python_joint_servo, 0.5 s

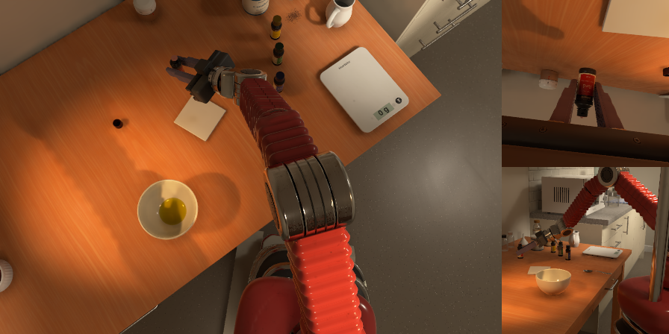R joints -24 49 90 105 37 -130, 677 472 80, 34 79 -51, -91 42 5, 30. Camera 241 206 1008, 20 2 -98, 16 -99 1
arm.servo_j([-0.427, 0.858, 1.574, 1.827, 0.642, -2.269])
arm.gripper.move(0.030)

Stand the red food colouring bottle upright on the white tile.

arm.servo_j([-0.408, 0.693, 1.782, 1.571, 0.832, -2.005])
arm.gripper.move(0.025)
